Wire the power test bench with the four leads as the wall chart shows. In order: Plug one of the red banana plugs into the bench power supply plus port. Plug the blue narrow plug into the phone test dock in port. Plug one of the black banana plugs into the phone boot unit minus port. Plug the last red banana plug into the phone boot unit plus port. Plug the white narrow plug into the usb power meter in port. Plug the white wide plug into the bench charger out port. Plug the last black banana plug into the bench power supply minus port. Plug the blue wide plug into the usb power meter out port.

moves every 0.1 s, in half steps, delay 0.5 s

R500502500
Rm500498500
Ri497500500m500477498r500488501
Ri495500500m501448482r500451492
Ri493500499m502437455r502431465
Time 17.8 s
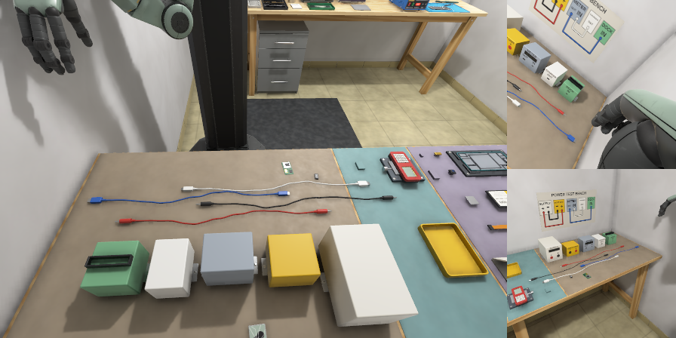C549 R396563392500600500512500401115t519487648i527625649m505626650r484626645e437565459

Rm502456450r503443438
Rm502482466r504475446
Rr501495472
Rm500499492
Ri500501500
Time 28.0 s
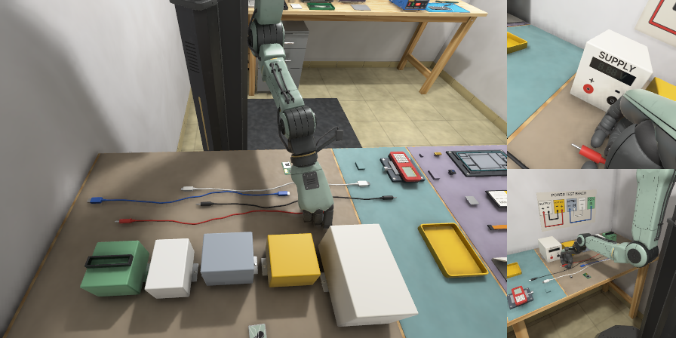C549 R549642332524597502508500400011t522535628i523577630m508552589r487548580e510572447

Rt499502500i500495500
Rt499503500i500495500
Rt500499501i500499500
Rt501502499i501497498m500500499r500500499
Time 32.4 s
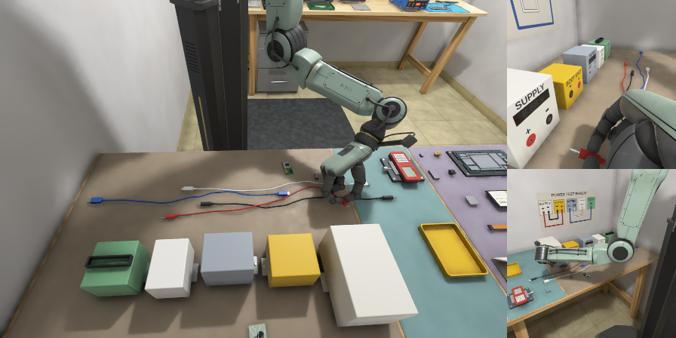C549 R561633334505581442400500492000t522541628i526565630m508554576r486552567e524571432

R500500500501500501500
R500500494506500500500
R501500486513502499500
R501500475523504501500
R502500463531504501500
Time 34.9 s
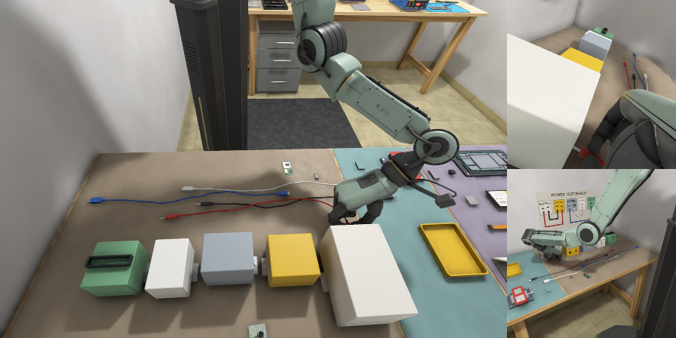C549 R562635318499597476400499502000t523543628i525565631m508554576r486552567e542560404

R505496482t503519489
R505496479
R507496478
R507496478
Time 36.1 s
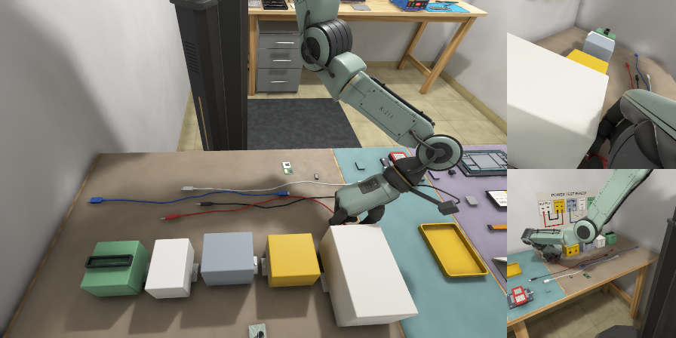C549 R562635314499597476400500502000t518543628i525566632m508555575r486552567e543557401

R503496489
R502496487
hold
hold
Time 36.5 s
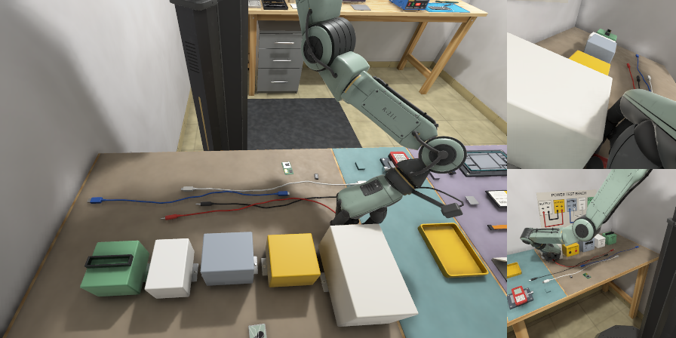C549 R562635313499597476400499502000t518544628i525566632m508555575r486552567e544556399

R503496486
hold
R506496486
hold
hold
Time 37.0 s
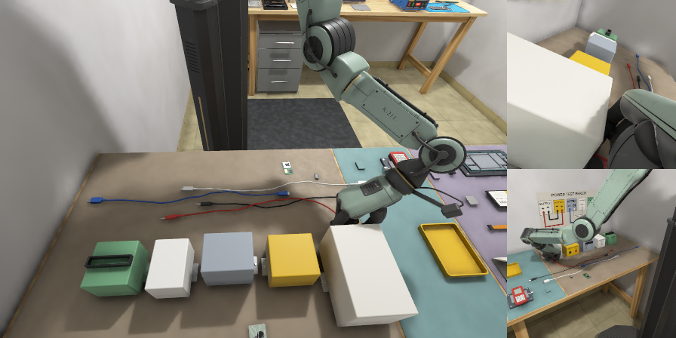C549 R562635313499597476400499502000t517544628i525566632m508555575r486552567e544556399

R505496485
hold
R503496486
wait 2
R501498499t508515492i504482488
R498498510t507513494i503484490
R498500515t506512495i503486491
R499500520t505511495i503487492
R498500524t504511495i503488493
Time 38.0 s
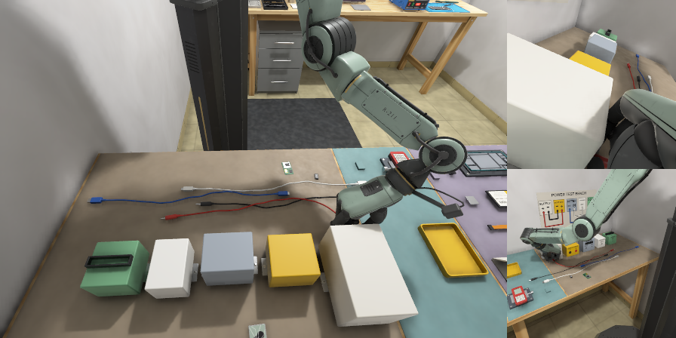C549 R562635313499597476400499502000t517544627i525566632m508555575r486552567e544556399

R496500522t503510495i502489493
R498498515500500500500t503507497i500492495
R498500510t502504498i498496497
Ri501495497
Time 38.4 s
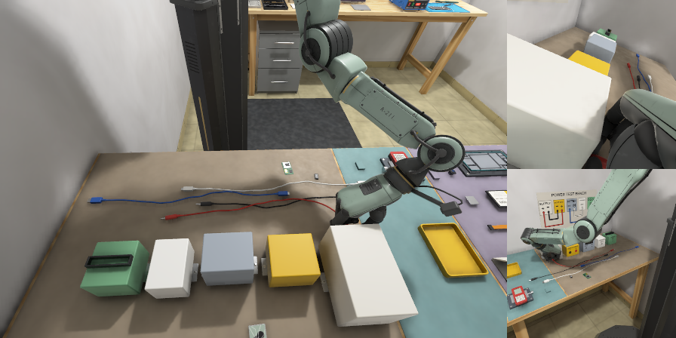C549 R562635313499597475400500502000t519543628i525566632m508555575r486552567e543558401

R498500504m500499501
hold
hold
hold
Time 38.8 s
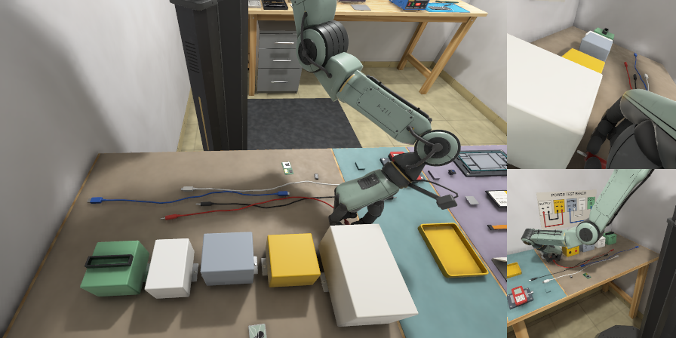C549 R562635317499597476400500502000t519542629i525565632m508555575r486552567e542559404

R500500503
R495500513500496500500t501505498r500499501
R487500533500486500500
R484512539500486500500
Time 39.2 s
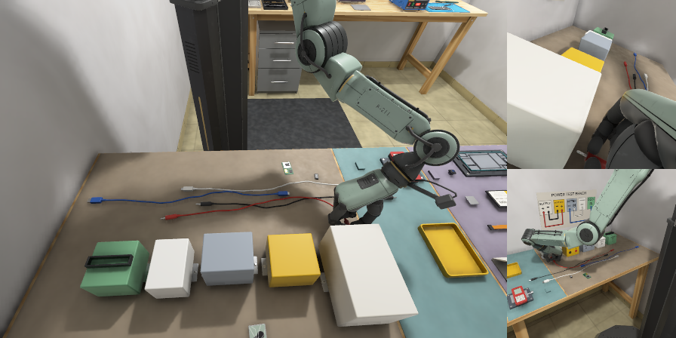C549 R562635318499597476400500502000t520542629i525566632m508554576r486552567e542560404

R489534524499492499500
R497538506t501503499i501497499
R499524501t501500500i500499500
Rt500499500i500501500
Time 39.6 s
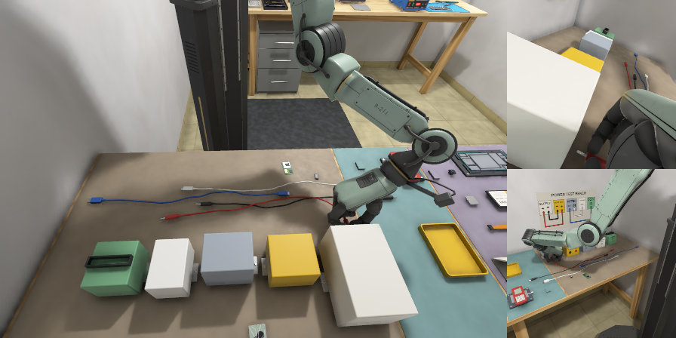C549 R561635319500597476400500499000t520542629i525566632m508554576r486551568e541560405

hold
Rt500498500i500502500
hold
Rt500494500i499506499m500500501
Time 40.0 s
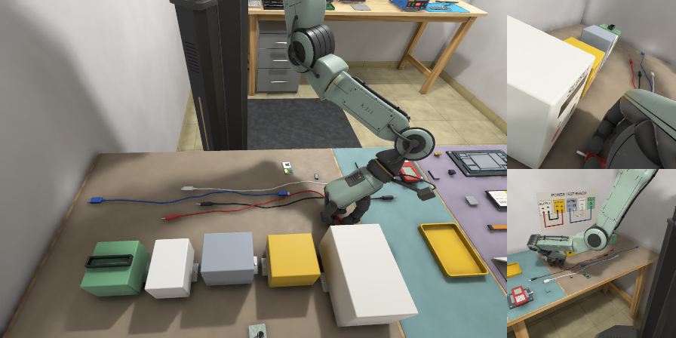C549 R560641323501597476400500494000t520542628i525566632m508554576r486551568e537563411

Rt501491501i498510499m500499506r500498505
Rt502492501i499509499m500500507r500499506
Rt502498500m500500507r501499507
Rt501502500m500500507r501499506
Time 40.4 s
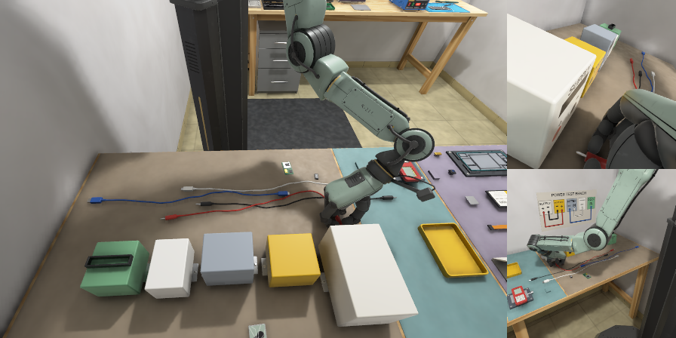C549 R560641323502597476400500494002t520540628i525567632m508554576r486551568e537563411

Rt501503500m500499506r500499505
Rt501503500
hold
Rr500500501
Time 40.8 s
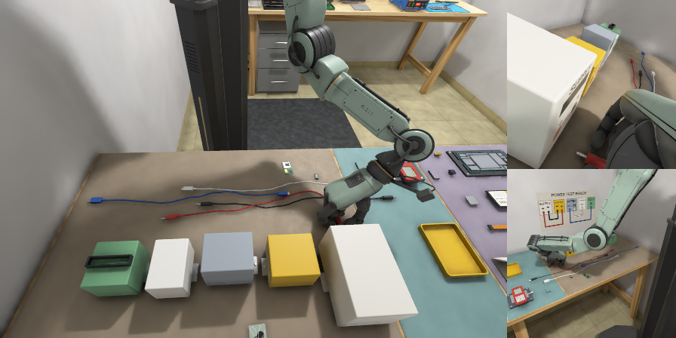C549 R560641323502597476400500494015t521531629i523577631m508553582r486550573e537563411

hold
R501496504i500499500
R500486506
R498470510
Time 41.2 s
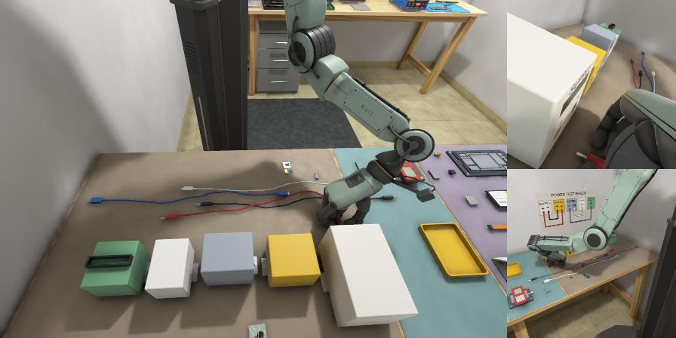C549 R560641323502597476400500494011t522535629i523578631m508552589r486549579e537563411

R498446518
R497434527
R497448544
R497474549
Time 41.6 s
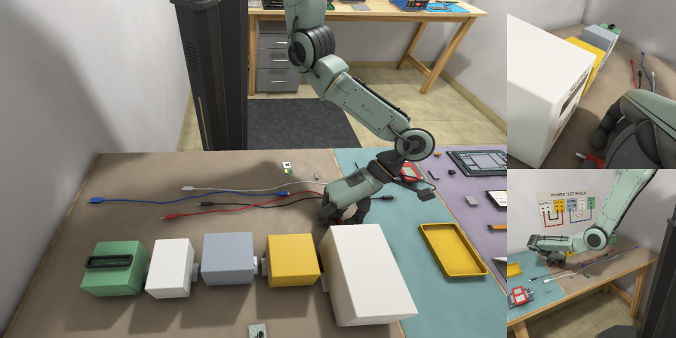C549 R560640323502597476400500494010t523536629i523578631m508552589r486548580e537563411

R497504532
R499520514501500501500
hold
hold
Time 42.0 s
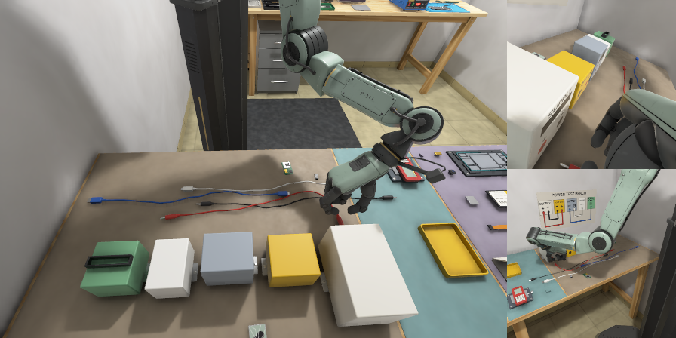C549 R559629327502597476400501494010t523536629i523577631m508552589r486548580e534566415

hold
R498500504
hold
R500506497
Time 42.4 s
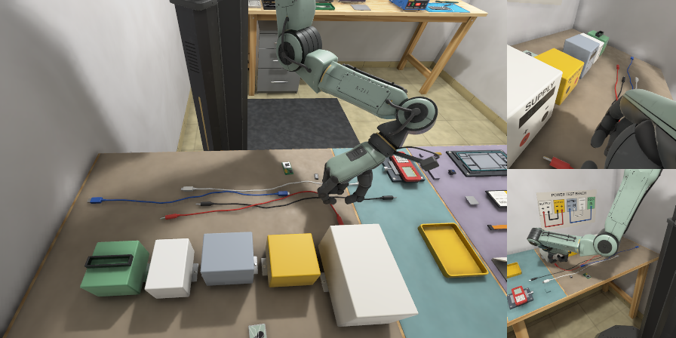C549 R559629333501597476400500494010t523536629i523577631m508552589r486548580e531567420

R503520486500496500500
R507534475500492500500
R505546473499492499500
R505548479499492499500
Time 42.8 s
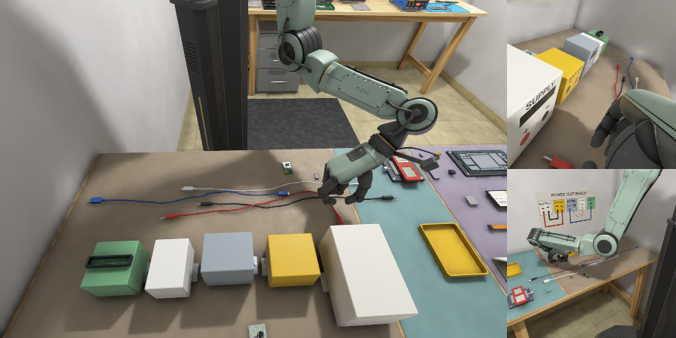C549 R559629333501597476400500494010t523536629i523577631m508552589r486548580e532567420

R503538492
R500522500
R500508503
hold
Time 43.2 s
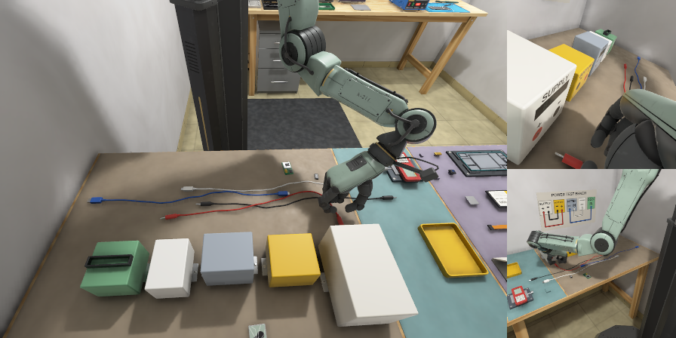C549 R560635328502597477400500490010t523536629i523577631m508552589r486548580e533566417

hold
Rt499501500i500498500
Rt500504500i501495500
hold
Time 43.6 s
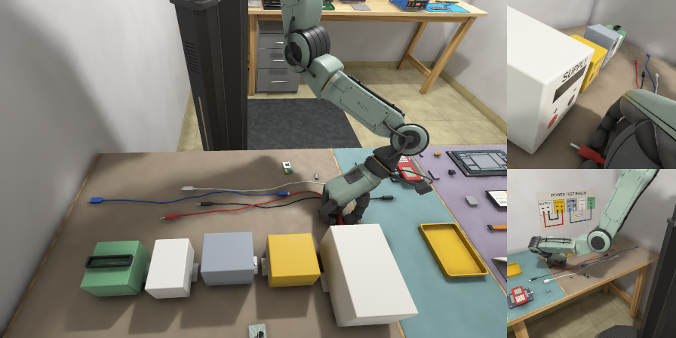C549 R561642326503597476401500487010t523536629i523577631m508552589r486548580e535565414

Ri501495500
Ri500495500
Rt499502500i500495500
Ri500495500
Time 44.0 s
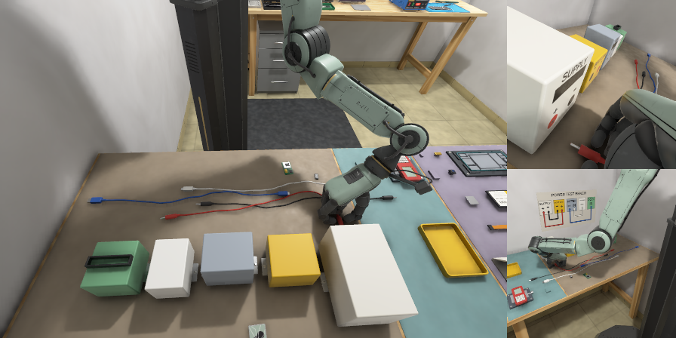C549 R561642326503597476401500487009t522536628i524576630m508552589r486548580e535565415

R498500504t500503500i501495500
Rt500500499i500499499
R498502504t500503498i500497497m500500498r500500498
Rt501507497i501494496m500500496r500500496
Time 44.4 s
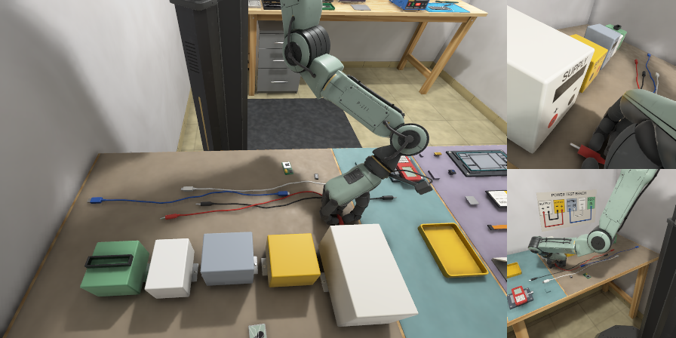C549 R561642326503597476401500487002t523539628i524570631m508552589r486548580e535565415

Rt501508497i502493496
Rt501508497i501493497m500500496r500500496
Rt500505499i500496499m500500496r500500497
R500502503t500503499i500497499m500500496r500500497
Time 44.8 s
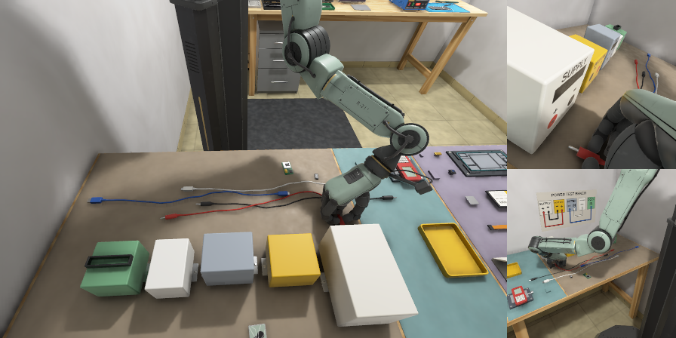C549 R561642326503597476401500487001t522540628i525567631m508552589r486549580e535565415

Rm500500496r500501497
Ri501496498m500500496r500501497
Rt501505499i501495498m500500496r500501497
Rt501506498i501494497m500501497r500501497
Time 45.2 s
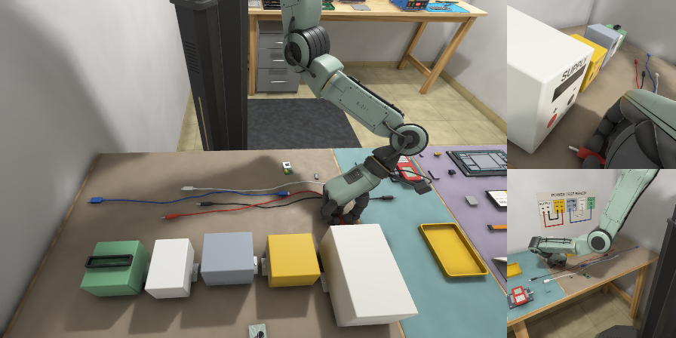C549 R561642326503597476401500487000t522542627i525566630m508552584r486549575e535565415

hold
Rt501507497i501493496m500501499r500501498
Ri501492496r500501499
hold
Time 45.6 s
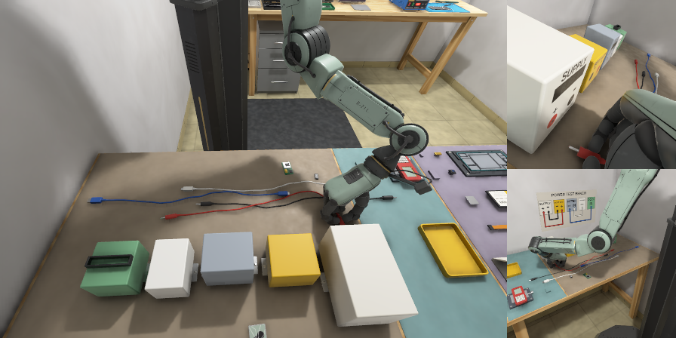C549 R561642326503597476401500488000t522541628i525566630m508552579r486550571e535565415

R500494503t501508497
R500480503
R500468500499504501500t501506498i501494497
R503466494499512501500t501504499i501496498
R506470489500518500500t501503499
R505484493500512500500
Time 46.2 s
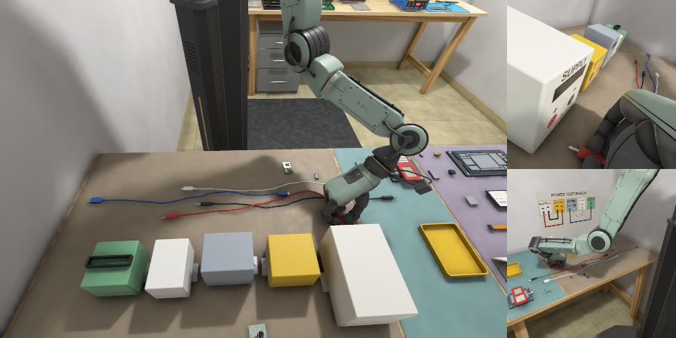C549 R561642326503597476401500488000t522542628i525566630m508554576r486551567e535565415

hold
Rm500500501r500500501
hold
hold
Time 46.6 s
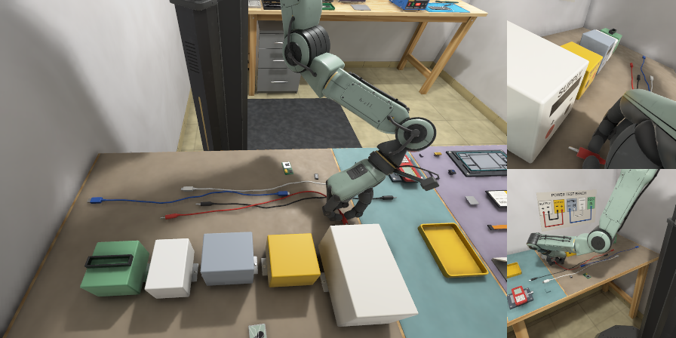C549 R561636325502597475400500492000t522542628i525566631m508554576r486551567e536565414

R500504492500508500500
R501508480501514499500t501506498i501495498
R501504480t501507497i501493497
R500500489t501509496i501492495m500500499r500500499
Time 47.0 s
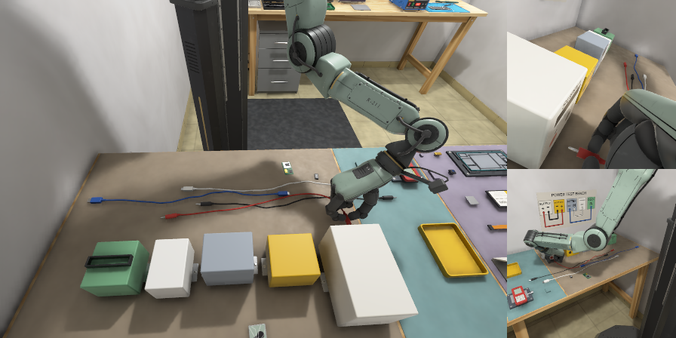C549 R562634324501597476400500497000t522541628i525566631m508554576r486551568e538564411

R500498497t501507497i501493496
Rt501506498i501494497
hold
hold
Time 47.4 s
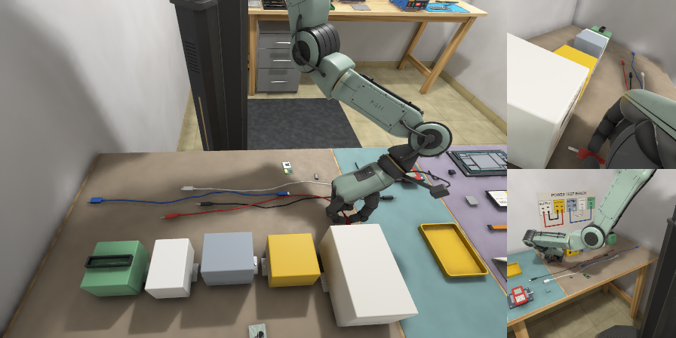C549 R562635322500597476400500502000t522541628i525566631m508554577r486551568e540562408

R497500500
R497500497
R499498496
R500498497
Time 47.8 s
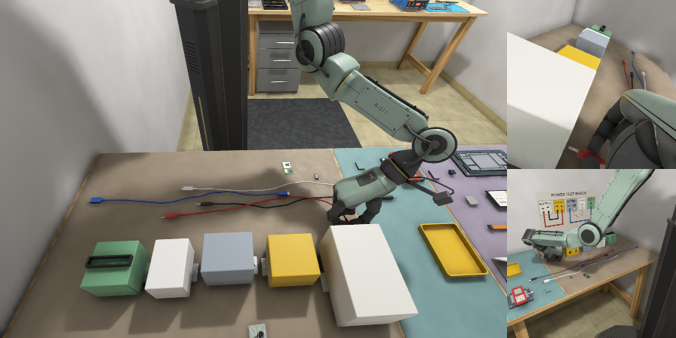C549 R562635320500597476400500503000t522542628i525566631m508554576r486551567e541560406

R499500499
R499500499
R499500499
R499500499
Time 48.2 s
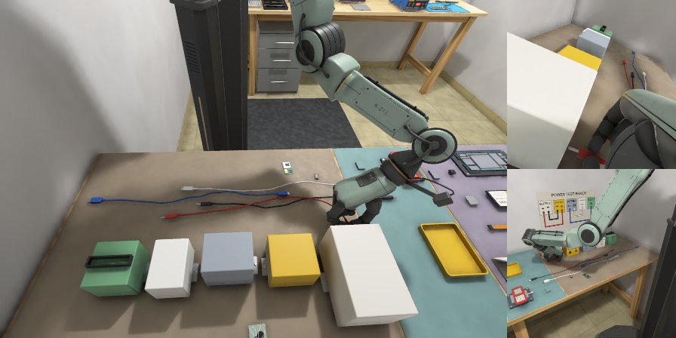C549 R562635319500597476400500503000t522542628i525566631m508554576r486551567e541560405

hold
Rt502508497i501493496
Rt503509496i502491495
Rt503511495i502490494
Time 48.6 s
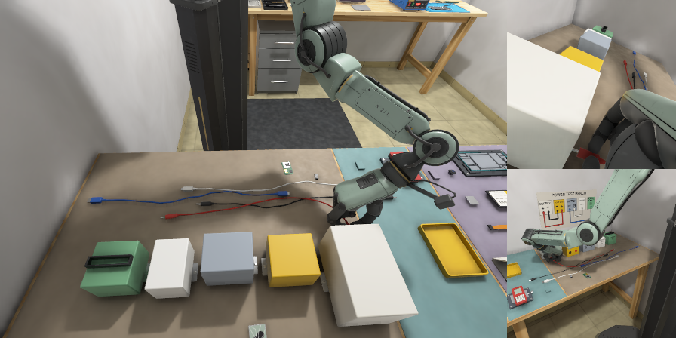C549 R562635318500597476400500503000t522542628i525566631m508554576r486551567e541560404

Rt504514493i503487492
Rt504519490i504483489
R500498500t504519489i504482488
Rt504521489i504481488
R500498497500502500500
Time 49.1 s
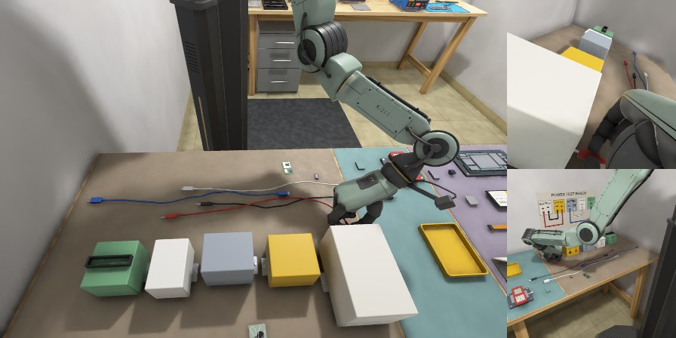C549 R562635317500597476400500503000t522542628i525566631m508554576r486551567e542559404

R500498494
R500498492
R500500492
R500498494
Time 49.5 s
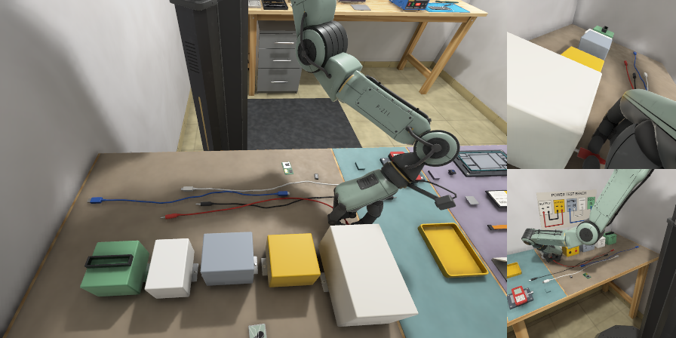C549 R562635317500597476400500503000t522542628i525566631m508554576r486551567e542559404

R502498493
R502498490
R500498489
R502498487
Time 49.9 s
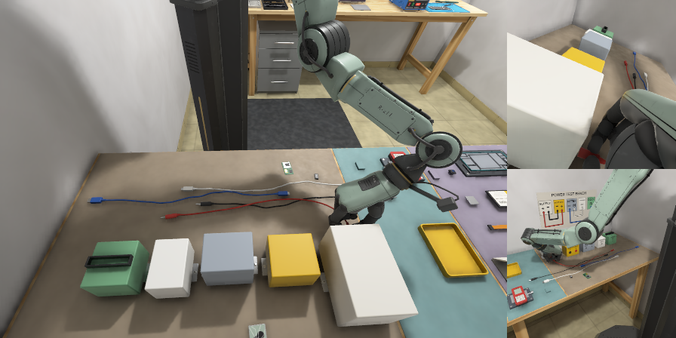C549 R562635316499597477400500504000t522543629i525566631m508554576r486551567e543558402

R503498486
R502498487
R502498487
hold
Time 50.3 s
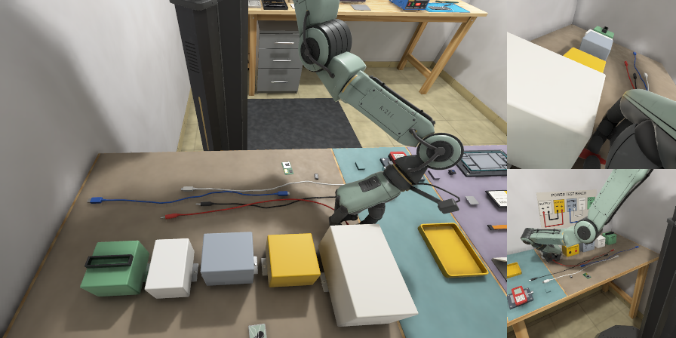C549 R562635316499597476400500504000t521543628i525566631m508554576r486551567e543558401

R502498485
R502498482
Rt505519489i504480487
hold
